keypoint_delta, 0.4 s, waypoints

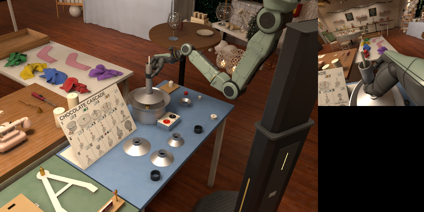R -31 811 1538, -58 72 -39, -55 1 83, 27, tips 18 23 148, 20 85 150, 8 54 76, -13 52 67. Base. Camera 1113, 2 56 83, 100 -3 0

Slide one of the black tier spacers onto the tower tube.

R500566499491501515508500488t501515497i502486497m500499501r500500500 B501500500
